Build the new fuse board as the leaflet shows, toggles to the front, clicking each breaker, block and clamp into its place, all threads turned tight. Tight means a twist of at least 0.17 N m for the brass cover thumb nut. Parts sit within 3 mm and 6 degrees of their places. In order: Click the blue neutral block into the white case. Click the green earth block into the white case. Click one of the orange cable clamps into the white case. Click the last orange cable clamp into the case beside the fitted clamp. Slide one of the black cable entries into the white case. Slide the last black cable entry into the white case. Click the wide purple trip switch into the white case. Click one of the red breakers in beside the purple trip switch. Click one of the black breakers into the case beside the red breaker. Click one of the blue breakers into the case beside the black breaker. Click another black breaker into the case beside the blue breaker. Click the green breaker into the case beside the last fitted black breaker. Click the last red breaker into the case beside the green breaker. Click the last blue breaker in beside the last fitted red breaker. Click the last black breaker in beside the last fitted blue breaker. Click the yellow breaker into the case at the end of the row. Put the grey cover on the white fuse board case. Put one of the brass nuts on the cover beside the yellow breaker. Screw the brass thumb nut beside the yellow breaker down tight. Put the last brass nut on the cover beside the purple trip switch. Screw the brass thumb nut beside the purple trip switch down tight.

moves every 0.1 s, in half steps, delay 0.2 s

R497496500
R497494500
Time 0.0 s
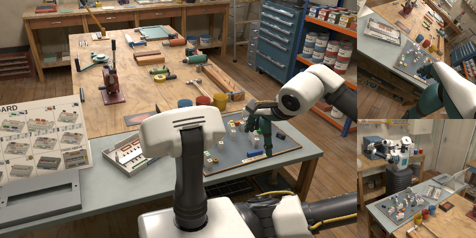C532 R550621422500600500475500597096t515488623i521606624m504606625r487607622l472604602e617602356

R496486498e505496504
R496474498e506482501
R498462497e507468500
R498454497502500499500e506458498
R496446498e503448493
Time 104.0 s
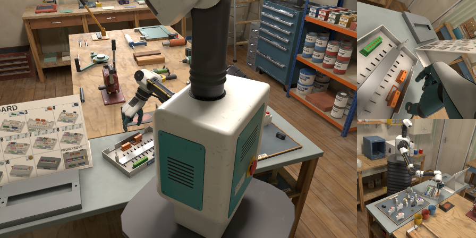C532 R445678528486598515428500431033t515513625i515580625m507543574r490540566l479539560e513634475

hold
hold
hold
R500514497
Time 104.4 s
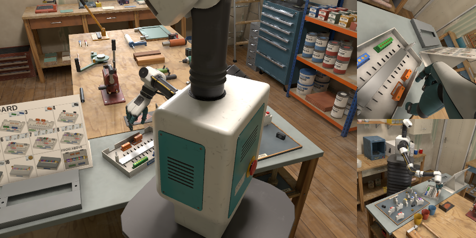C532 R449677529484598514434500425033t515513625i515580625m507543574r490540566l479539560e515632478

R500534497
R499554496
R499562496
R500554497502502499500
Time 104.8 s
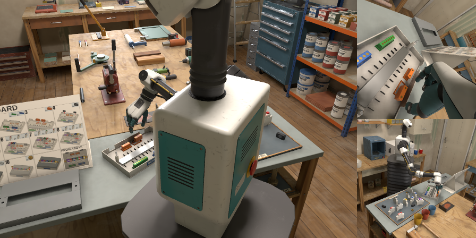C532 R449682529484598513434500425033t515513625i515580625m507543574r490540566l479539560e514633477

R500538497
R503518498
R502504496500500500500
hold
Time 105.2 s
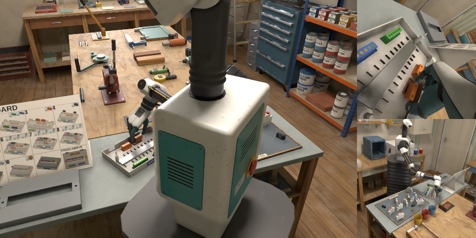C532 R449693529485598514433500425033t515513625i515580625m507543574r490540566l479539560e511634476

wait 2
Rt500512500i500488500
hold
Rt500502500i500498500
Rt500508498i500493498m500500499r500500499l500500499
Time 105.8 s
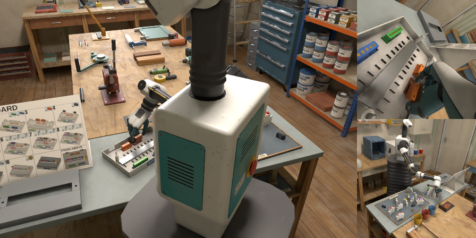C532 R449693529485598514433500425029t515516625i515577626m507543574r490540566l479539560e510633476

Rt501517496i502484496m500500497r500500497l501500497
Rt502525493i503476493
Rm500500497r500500497l501501497
Ri503476493m500500497r500500497
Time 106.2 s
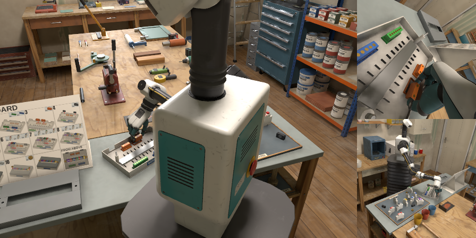C532 R449693529485598514433500425021t515522624i515572625m507543573r490540565l479539558e510633476

R499494496m500500497r500500497l500500498
R499486491500502500500m500500497r500500497l500500498
R497484485500506500500
R496488481500512500500m500500497r500501497l500501498
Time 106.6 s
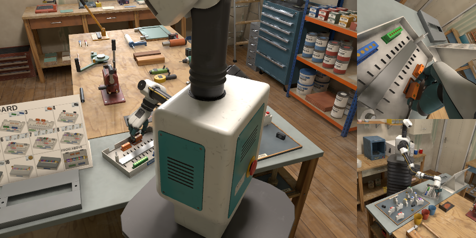C532 R449693529485598514433500425020t515523624i516572625m507543569r490540561l479540555e510634476

R494492482500510500500
R496494488500506500500m500500497l500501498
R498496494m500501498r499501499
hold
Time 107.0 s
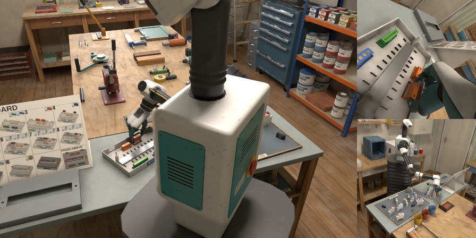C532 R448691526486598514429500429020t515523624i516572625m507543565r490541558l479540553e514637474

hold
R503506498501498502500m500501499r500501499l500501499
R503514498
R503520498
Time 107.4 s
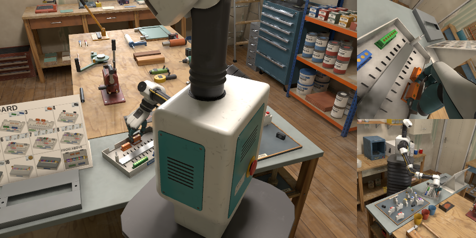C532 R448691526486598514429500430020t515523624i516572625m507544563r490541557l478541551e514637473

R500520497
R502526496
R504530495
R505530494
